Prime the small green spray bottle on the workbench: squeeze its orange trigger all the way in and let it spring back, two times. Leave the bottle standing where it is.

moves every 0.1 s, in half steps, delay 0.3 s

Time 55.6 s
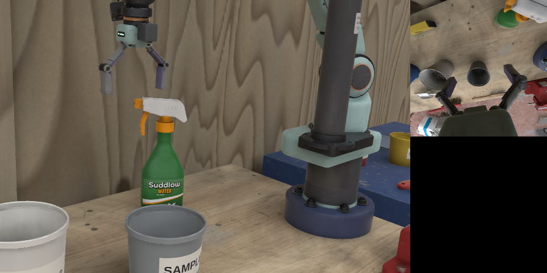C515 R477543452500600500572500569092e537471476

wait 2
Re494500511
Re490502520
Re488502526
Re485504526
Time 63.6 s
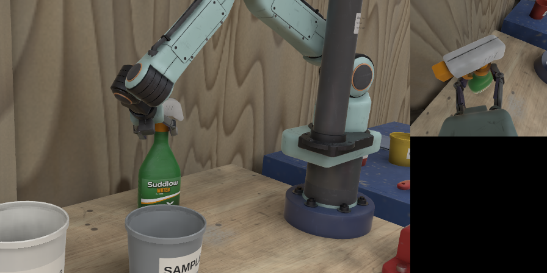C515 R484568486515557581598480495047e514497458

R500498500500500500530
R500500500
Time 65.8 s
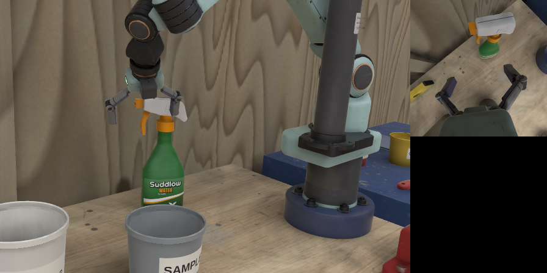C515 R479556464495583556595487529092e526482462

hold
hold
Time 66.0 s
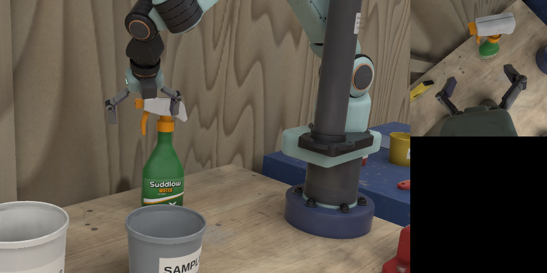C515 R479556464495583556595487529092e526482462

hold
hold
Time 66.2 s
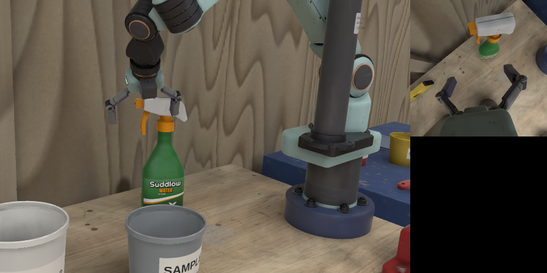C515 R479556464495583556595487529092e526482462

hold
hold
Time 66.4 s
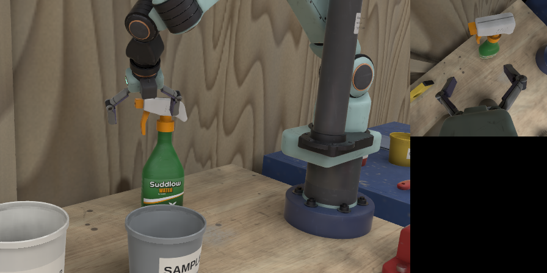C515 R479556464495583556595487528092e526482462

done
